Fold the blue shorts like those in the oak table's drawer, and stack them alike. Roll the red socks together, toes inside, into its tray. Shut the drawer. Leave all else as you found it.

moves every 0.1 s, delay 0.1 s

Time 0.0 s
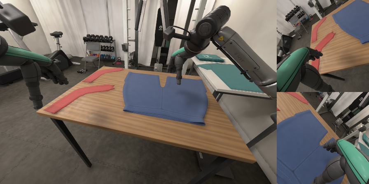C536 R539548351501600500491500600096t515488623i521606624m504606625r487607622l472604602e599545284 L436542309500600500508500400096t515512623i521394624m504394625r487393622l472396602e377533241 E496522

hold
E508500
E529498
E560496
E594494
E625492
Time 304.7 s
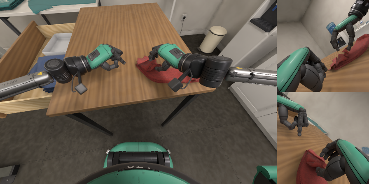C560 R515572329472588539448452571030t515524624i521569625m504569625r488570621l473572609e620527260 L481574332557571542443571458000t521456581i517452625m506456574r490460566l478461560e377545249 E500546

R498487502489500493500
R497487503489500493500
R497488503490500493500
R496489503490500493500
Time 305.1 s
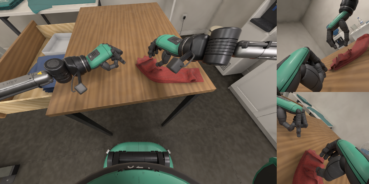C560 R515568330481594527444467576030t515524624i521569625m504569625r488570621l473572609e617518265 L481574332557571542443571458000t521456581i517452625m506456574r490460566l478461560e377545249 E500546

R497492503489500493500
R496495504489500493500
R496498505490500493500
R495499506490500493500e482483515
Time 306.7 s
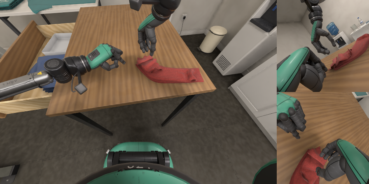C560 R508566339514597480443525578030t515524624i521569625m504569625r488570621l473572609e589505286 L481574332557571542443571458000t521456581i517452625m506456574r490460566l478461560e377545249 E500546

hold
hold
R500500502500500499500t500494500i500506500m500506500r500506500l500506500
R498500504498500498500t500488500i500512500m500512500r500512500l501509500
R496500506497500498500t500485500i500515500m500515500r500514500l500512500
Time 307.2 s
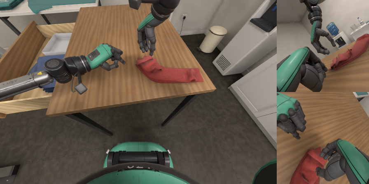C560 R508566339515597480443525578036t515522624i521573625m504573625r488573621l473575609e588505287 L481574332557571542443571458000t521456581i517452625m506456574r490460566l478461560e377545249 E500546

R495500507496500497500r500510500
R495500509495500496500
R495501509494500496500l500502500
R494501509494500496500e479499508
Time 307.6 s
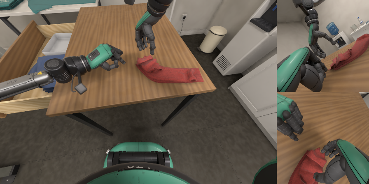C560 R506566342519594474445533576061t515509624i521585625m504585625r488585621l473585609e581505290 L481574332557571542443571458000t521456581i517452625m506456574r490460566l478461560e377545249 E500546

R494501508495500496500l500502500
R494501508495500496500
R494502508495500496500
R494505509495499497500
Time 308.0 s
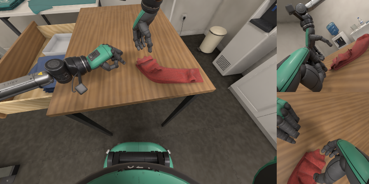C560 R504567346525591466447542574062t515508624i521585625m504585625r488585621l473588609e573506294 L481575332557571542443571458000t521456581i517452625m506456574r490460566l478461560e377545249 E500546

R494510509496500498500
R494515508497500498500
R495518507497500498500
R497518504498500498500
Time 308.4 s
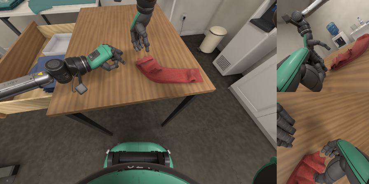C560 R501572349528587461448549570062t515508624i521585625m504585625r488585621l473588609e565511296 L481575332557571542443571458000t521456581i517452625m506456574r490460566l478461560e377545249 E500546

R500516500
R502511497500500499500
R503508497
R502504498
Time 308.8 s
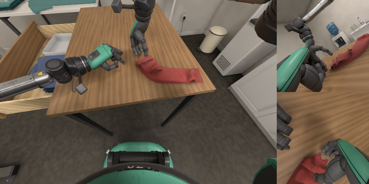C560 R502578349530587460449550570062t515508624i521585625m504585625r488586621l473588609e565513297 L481575332557571542443571458000t521456581i517452625m506456574r490460566l478461560e377545249 E500546

hold
hold
hold
R501499498
R502499496
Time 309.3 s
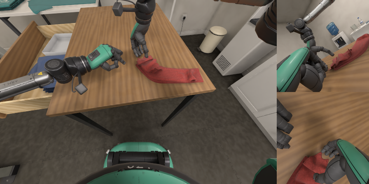C560 R502578348530587460449550570062t515508624i521585625m504585625r488586621l473588609e566513297 L481575332557571542443571458000t521456581i517452625m506456574r490460566l478461560e377545249 E500546

R504499494
R505499493e508494497
R506499492
R506499491
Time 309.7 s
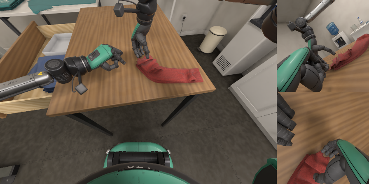C560 R504578346530587460449550570062t515508624i521585625m504585625r488586621l473588609e569511296 L481575332557571542443571458000t521456581i517452625m506456574r490460566l478461560e377545249 E500546

R506499491
R506497491501500501500
R505494492
R505492492502500501500
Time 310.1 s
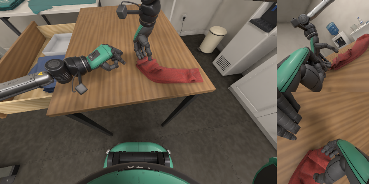C560 R506577343529587461449549571062t515508624i521585625m504585625r488586621l473588609e574510294 L481575332557571542443571458000t521456581i517452625m506456574r490460566l478461560e377545249 E500546

R505492492502500501500
R506493491502500502500
R507493491502500502500
R507494491503500503500
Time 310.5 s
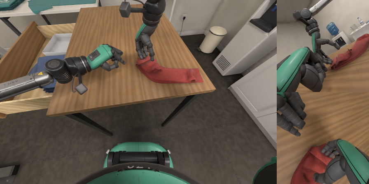C560 R509574339527589463448545572062t515508624i521585625m504585625r488586621l473588609e579508292 L481575332557571542443571458000t521456581i517452625m506456574r490460566l478461560e377545249 E500546

R507495491504500503500
R507497491503500502500
R506499491503500502500
R506501491503500502500e513497491
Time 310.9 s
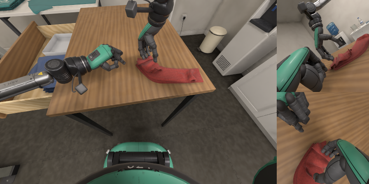C560 R511573336523592468446540574062t515508624i521585625m504585625r488586621l473588609e586507289 L481575332557571542443571458000t521456581i517452625m506456574r490460566l478461560e377545249 E500546

R505501492503500502500e513497492
R504501493503500502500e512499493
R503502495502500502500e508499495
R503502496e506499496
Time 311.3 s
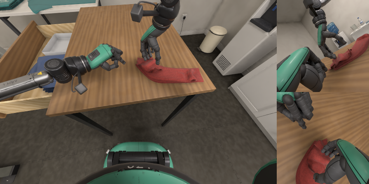C560 R513573333521594472445535576062t515508624i521585625m504585625r488586621l473588609e590506286 L481574332557571542443571458000t521456581i517452625m506456574r490460566l478461560e377545249 E500546

hold
hold
R500499500501500500500
R500499500
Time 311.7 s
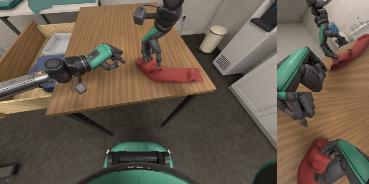C560 R513574332520594472445535576062t515508624i521585625m504585625r488586621l473588609e591505285 L481574332557571542443571458000t521456581i517452625m506456574r490460566l478461560e377545249 E500546

hold
R500500501500500501500t500507500i500494500m500494500r500494500l500494500
R499500501501500501500t500512500i500488500m500489500r500489500l500488500
R499500502503500502500t500512500i500488500m500488500r500488500l500488500
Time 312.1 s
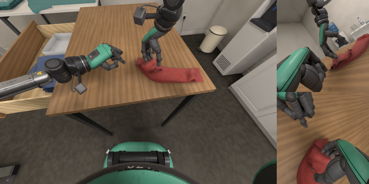C560 R513574333520594473444534576055t515512624i521582625m504582626r488582621l473584609e591506285 L481574332557571542443571458000t521456581i517452625m506456574r490460566l478461560e377545249 E500546

R498500503506500504500t500511500i500488500m500488500r500488500l500489500
R498502504507500505500t500503500i500498500m500499500r500494500l500495500
R498503504507500505500t501516496i500491498m500496498r500496500l500497500
R499503503507500504500t500501500i500498500m500497500
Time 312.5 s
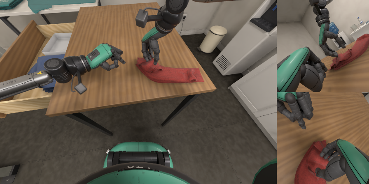C560 R512574334515597480443525578033t515523624i521571625m504572625r488570622l473571609e594507284 L481574332557571542443571458000t521456581i517452625m506456574r490460566l478461560e377545249 E500546

R499503502507501505500t500504500i500497500m500497500
R499503501507500505500t502516496i500491498m500494499
R500504500507500505500t500501500i500499500m500499500
R501504500507500505500t499494502i500503501
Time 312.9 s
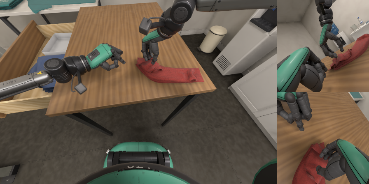C560 R511575336508599490441513580012t516536622i521562624m504566624r488568622l473571609e598508282 L481574332557571542443571458000t521456581i517452625m506456574r490460566l478461560e377545249 E500546

R501505500507500505500t499488503m500502501
R501506499506500505500
R501508499506500504500t500498500
R501509499505500503500
